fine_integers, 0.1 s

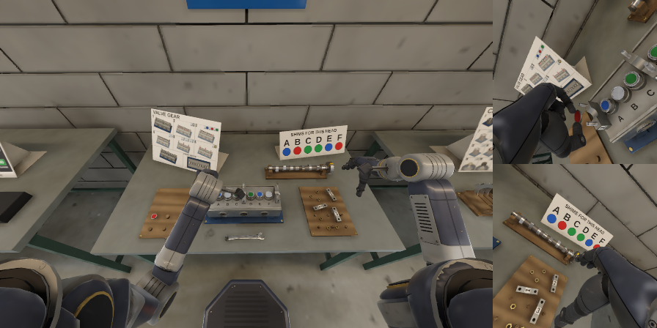R 467 -391 247, 0 0 -100, 100 0 0, 96, tips 15 -12 123, 21 106 124, 4 106 125, -13 107 122, -28 104 102. L 462 152 186, 3 34 -94, -100 5 -2, 9, tips 18 -29 107, 18 -63 108, 7 -44 64, -10 -42 57, -22 -41 52. Base. Head 0 49. Camera 111 -1 742, 66 0 -75, 0 -100 0
46685,-39068,24716,22190,22206,46,9600,1495,-1205,12306,2111,10565,12424,395,10633,12532,-1255,10670,12162,-2815,10437,10222,46192,15223,18621,-19689,20699,3298,913,1788,-2932,10682,1828,-6256,10832,671,-4434,6404,-979,-4179,5748,-2168,-4135,5228,0,0,0,11,8513

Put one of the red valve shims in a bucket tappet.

46705,-39084,24698,22186,22202,42,9600,1492,-1200,12307,2112,10562,12425,393,10631,12533,-1256,10666,12164,-2815,10434,10224,47190,12289,17312,-19651,20099,4097,696,1688,-2932,10582,1887,-5803,10670,672,-4434,6502,-987,-4156,5765,-2120,-4080,5263,8,-2,-1,6,8513
